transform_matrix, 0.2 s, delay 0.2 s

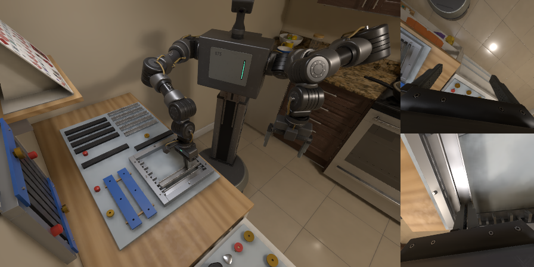R 589 -1 906, 7 14 -99, -42 -89 -16, 4. L 517 345 1119, 0 0 -100, 0 100 0, 110. Base. Camera 1106 262 1621, -69 -28 -66, -41 91 4
right matrix: 0.906 -0.417 0.069 0.589 -0.423 -0.895 0.144 -0.001 0.002 -0.160 -0.987 0.906; gripper: 0.004
left matrix: -1.000 0.000 -0.001 0.517 0.000 1.000 -0.001 0.345 0.001 -0.001 -1.000 1.119; gripper: 0.110
base: 0.000 0.000 0.000

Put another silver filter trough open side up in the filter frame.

right matrix: 0.906 -0.418 0.067 0.588 -0.423 -0.895 0.144 -0.003 0.000 -0.159 -0.987 0.897; gripper: 0.009
left matrix: -1.000 0.000 -0.001 0.517 0.000 1.000 0.000 0.345 0.001 0.000 -1.000 1.119
